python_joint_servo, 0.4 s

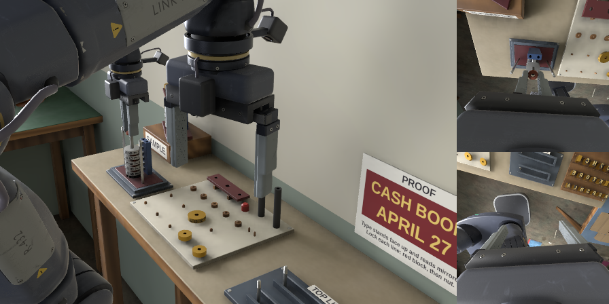R joints -5 -24 1 103 -20 102 3, 232 -306 300, 0 0 -100, 0 -100 0, 110. L joints -5 37 1 72 -22 74 -6, 556 210 123, 0 0 -100, -32 -95 0, 20. Torso joints 489. Camera -198 -657 567, 72 56 -41, 62 -79 0
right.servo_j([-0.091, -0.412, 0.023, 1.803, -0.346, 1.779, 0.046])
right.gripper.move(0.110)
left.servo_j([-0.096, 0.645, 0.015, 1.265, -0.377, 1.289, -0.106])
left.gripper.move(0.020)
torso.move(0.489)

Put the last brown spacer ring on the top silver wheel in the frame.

left.servo_j([-0.081, 0.672, 0.008, 1.310, -0.383, 1.216, -0.098])
left.gripper.move(0.000)
